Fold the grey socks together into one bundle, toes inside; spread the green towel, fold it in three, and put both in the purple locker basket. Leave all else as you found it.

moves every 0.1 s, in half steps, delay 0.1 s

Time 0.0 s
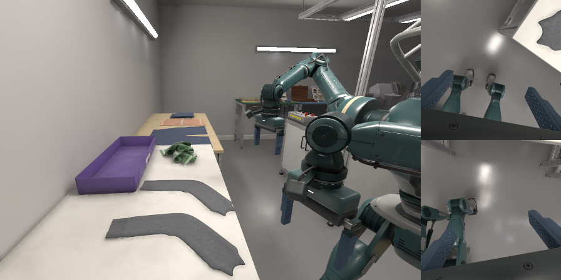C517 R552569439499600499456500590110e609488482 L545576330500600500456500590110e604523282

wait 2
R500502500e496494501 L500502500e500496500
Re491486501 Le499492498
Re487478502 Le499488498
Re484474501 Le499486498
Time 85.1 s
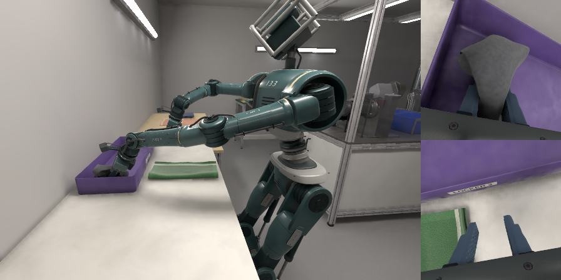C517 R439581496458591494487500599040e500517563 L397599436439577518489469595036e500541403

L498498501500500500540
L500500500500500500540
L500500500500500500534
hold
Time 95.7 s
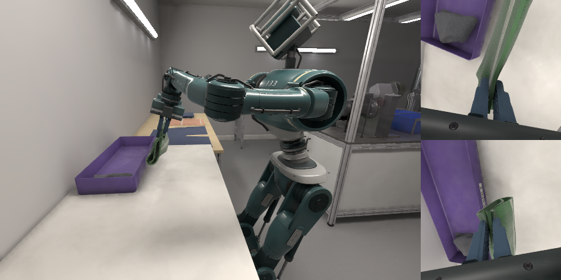C517 R440555490470595496594531514008e496512557 L450554429470595496594531515009e505513367

R503498505497508499500 L487500492496508501500
R501500504500504500500 L497500495
hold
hold
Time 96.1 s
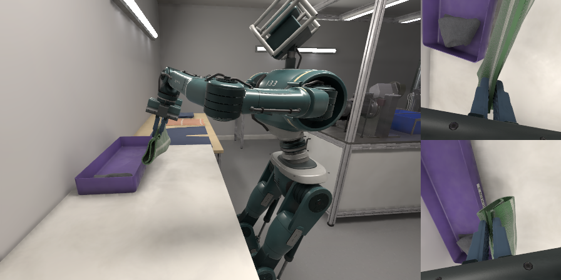C517 R441554490470595496595531511008e496512557 L448554429469595496594531511009e505513368

hold
hold
hold
hold
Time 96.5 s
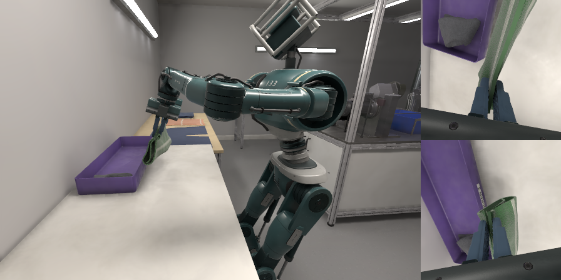C517 R441554490470595496595531511008e496512557 L448554429469595496594531511009e505513368

hold
hold
hold
hold
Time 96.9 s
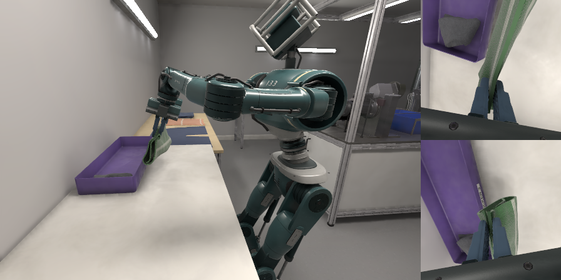C517 R441554490470595496595531511008e496512557 L448554429469595496594531511009e505513368

hold
hold
hold
hold
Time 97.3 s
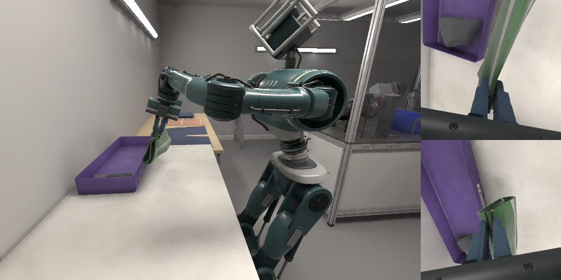C517 R441554490470595496595531511008e496512557 L448554429469595496594531511009e505513368

hold
hold
B500499500
B501496500
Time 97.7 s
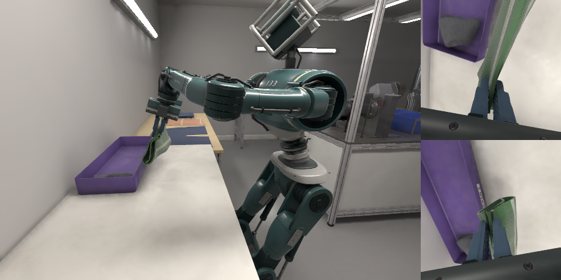C517 R441554490470595496595531511008e496512557 L448554429469595496594531511009e505513368

B502490500
R497500507 B502483500
B503477501
B504473501
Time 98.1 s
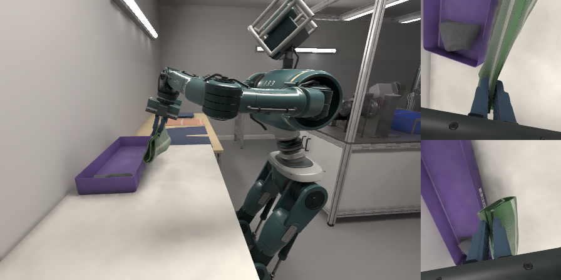C517 R439554496470595496595531511008e494512563 L446554435469595496594531511009e503513374

B504470501
B505467500
B505465500
B505464501
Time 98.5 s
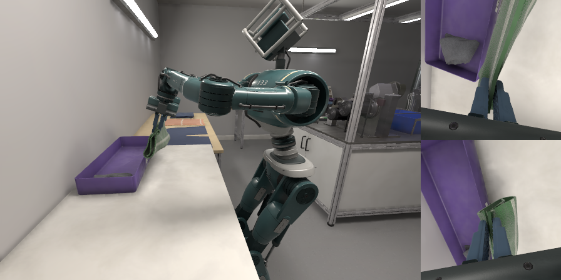C517 R435554510470595496595531511008e490512577 L442554449469595496594531511009e499513388

B505464501
B505466501
B505469501
B504473501
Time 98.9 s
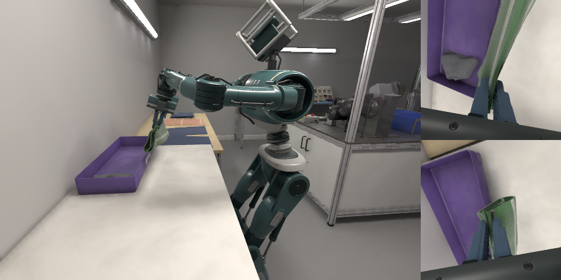C517 R431554524470595496595531511008e486512591 L439554463469595496594531511009e496513402

B503478500
B502483500
B502488500
hold
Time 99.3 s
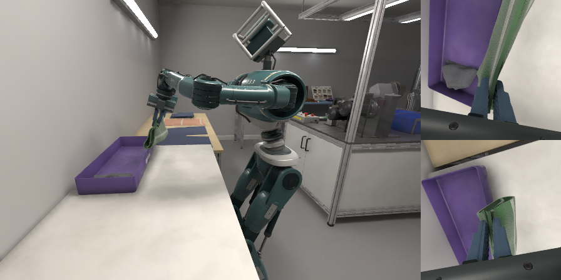C517 R429554531470595496595531511008e484512597 L437554470469595496594531511009e494513408

hold
hold
hold
hold
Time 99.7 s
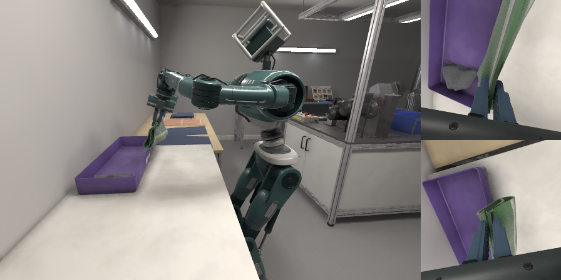C517 R429554531470595496595531511008e484512599 L436554470469595496594531511009e493513409

hold
hold
R479500497501500504500 L479500497499500503500
R454502497498500508500 L455502494498500508500
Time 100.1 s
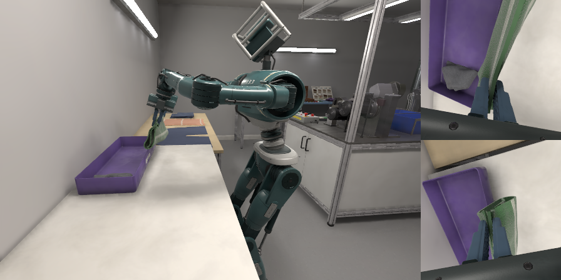C517 R429554532469595496594531511008e484512599 L436554470469595496594531511009e493513410

R425502495499500513500 L429504488497500514500
R405502494498502518500 L408504485496500519500
R391504492498502523500e478508460 L394506482496500522500
R385508494498500526500e479506459 L387510482497500524500
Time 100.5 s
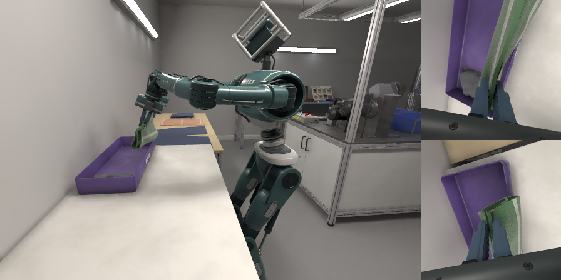C517 R409555529459591494590542510008e479514591 L417555468458591495590542511009e491514416

R382516493499500527500e479514454 L386516481496500527500
R382524493499500530500e480526453 L386526481494498531500
R387536494498500533500e482530452 L389536479494498533500e493516529
R396548496498500533500e485538452 L398550482494498531500e492538556
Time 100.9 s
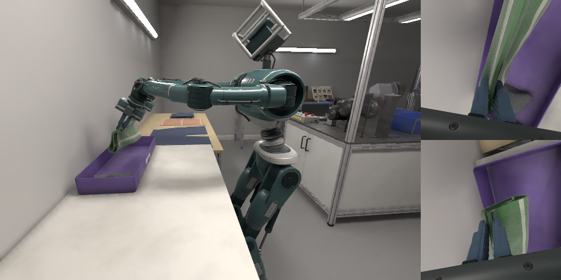C517 R385560527442581492581558509008e475518580 L393561466441581493580559509008e487518426

R416566497499500527500e488542453 L417562484495498525500
R443586502501500519500 L445586486497498517500
R475590505501500509500 L476590490498498508500
R500580507502500499500 L503582493500498500500
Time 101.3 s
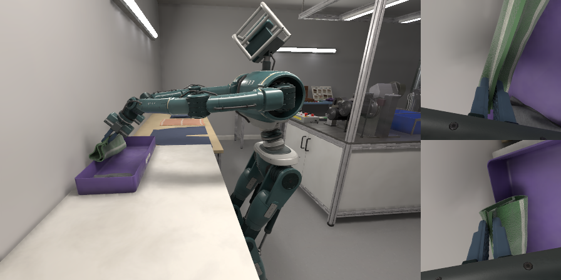C517 R373574525433573490573568508008e473526573 L381574464433573492573568508008e486526437

R522562512505500489500 L524564496500498490500
R537548511505500482500 L537550497500498483500
R542538512505500479500 L544538497502498477500
R545534513504500478500 L548536499503498476500
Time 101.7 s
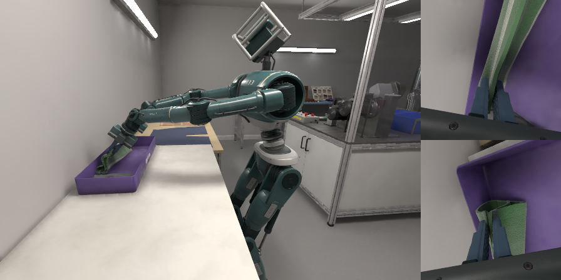C517 R379587526440579491579561509008e474532572 L386587465439579493578562508008e487532438

R548534514504500478500 L549536498503496476500
R548534514506500477500e500498507 L550536500502496474500
R545534513505500475500 L549534498502498474500
R545530513505500475500 L548532499502498474500
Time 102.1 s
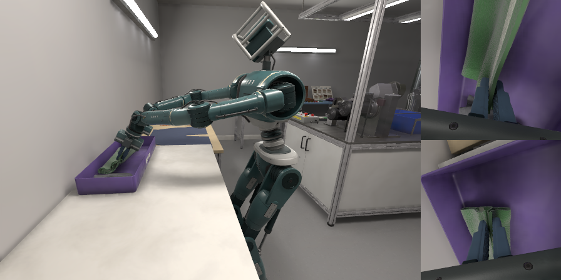C517 R390594527455589493588546510007e474532575 L397594466454589495588546510008e488534434

R541528511504500478500 L542530498502498477500
R532522512505500482500 L535524498502498482500
R518516509 L522516497
hold
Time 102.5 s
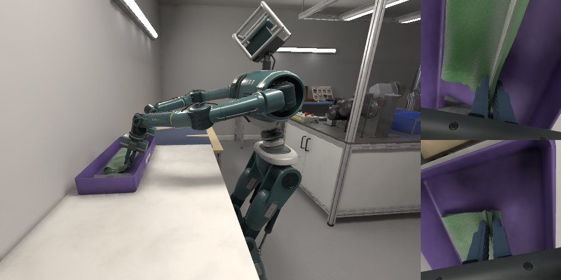C517 R396599528465594495593535511007e475534575 L404599467465593496593536510008e489536433

R501502509 L504502495498498497500
R500500507
hold
L503502493
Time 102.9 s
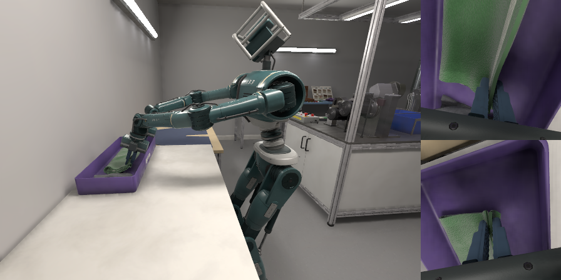C517 R397599528466594495593535511007e475534575 L404599467465594496593535510008e488536433

hold
R499500506502500499536 L503502493501498497536
hold
hold
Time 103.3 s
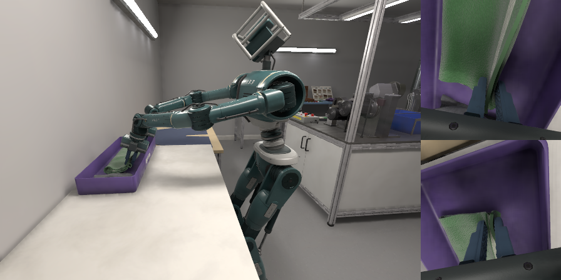C517 R397599529466594495593534511021e475534575 L404599466466594496593535511024e489536433

R500500500
hold
hold
R500498500 L501498502
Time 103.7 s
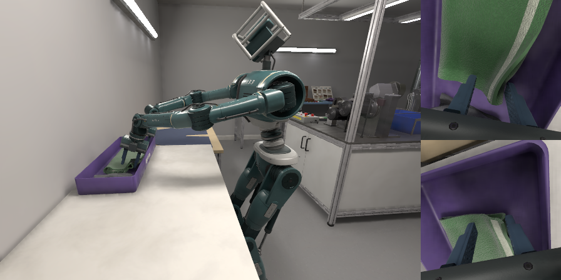C517 R397599529466594496593534511043e475534575 L404599466466594496593534511044e489536433

R500480500 L500482500
R500458500 L500458500e495474489
R502434499 L501432502e494460485
R507418500 L508416502
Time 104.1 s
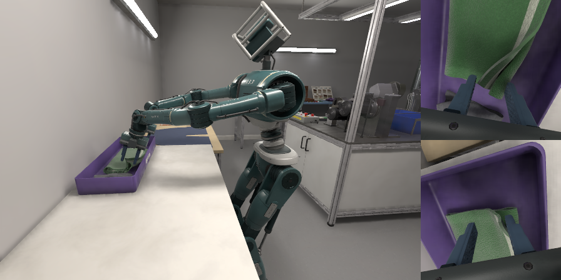C517 R397593529466594496593534511043e475532576 L404593466466594496593534511044e488534432

R529412504501500494500 L531412503501498494500
R558418507500500490500 L558418507500498490500
R582432510501500487500e517464554 L580434511501500487500
R594450511502500484500e518466551 L595452513502500484500
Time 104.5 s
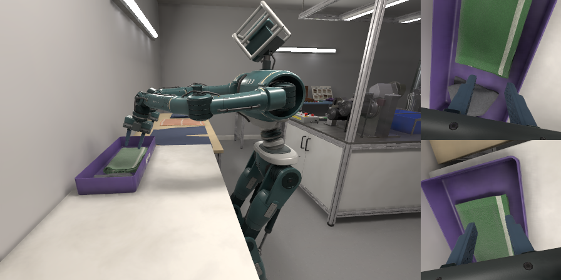C517 R405575530470595496595530511043e476524583 L413575467470595496595530512044e488525424

R594462511503500483500 L595462513502500484500e515484454
R589470510502500484500 L589470510502500484500e513480462
R570476508501500487500 L569476509501500487500
R551488507502500492500 L551488507500500490500
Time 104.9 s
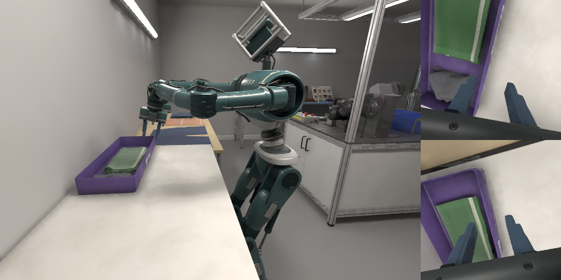C517 R426566532481598497597520512043e481517595 L433567470480598497597520512044e492521413

R526494502501500494500 L527494504
hold
L500500500502500499500
hold
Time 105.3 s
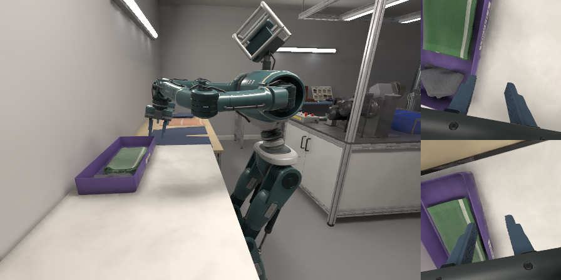C517 R429566533483598498598517512043e482517596 L437566470482598497598518512044e492521412

hold
R500500500
hold
hold
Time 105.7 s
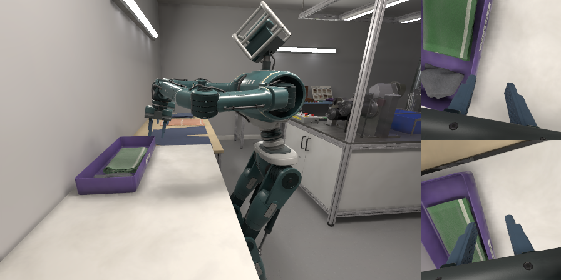C517 R429566533483599498598517512043e481517596 L437566470483598498598518512044e492521412

hold
hold
hold
hold
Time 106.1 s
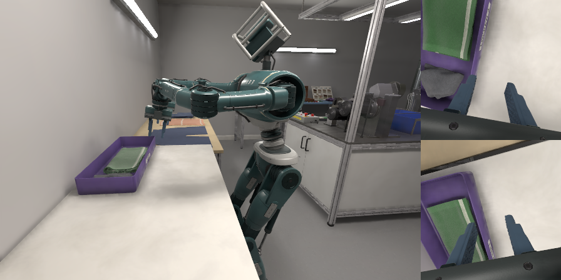C517 R429566533483599498598517512043e481517596 L437566470483598498598518512044e492521412

done
